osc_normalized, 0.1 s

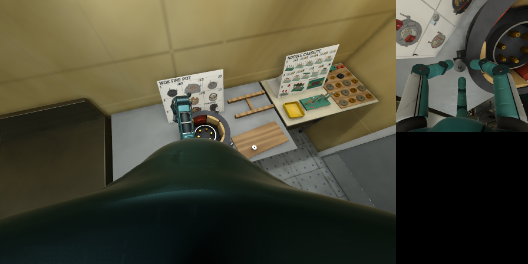R 533 93 157, 0 0 -100, -91 -41 0, 39, tips 0 -29 152, 24 14 152, -24 14 151. Base. Camera 90 -1 911, 41 -1 -91, -2 -100 0

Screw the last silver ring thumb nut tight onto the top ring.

[-0.031, -0.088, 0.007, 0.000, -0.001, -0.050, 0.37, 0.000, 0.000, 0.000, 0.000, 0.000, 0.000, 0.000, 0.000, 0.000, 0.000, 0.000, 0.000]
